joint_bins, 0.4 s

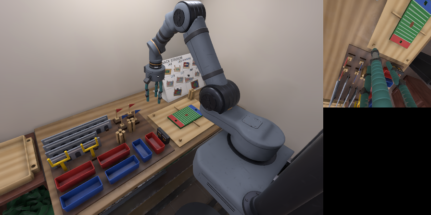R joints -5 6 37 102 -13 48 7, 594 4 171, 0 0 -100, -35 -94 0, 60. Torso joints 914. Base. Camera -6 460 719, 59 -51 -63, -61 -79 6

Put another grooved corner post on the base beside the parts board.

95 118 132 121 129 131 178 120 128 128 128 128
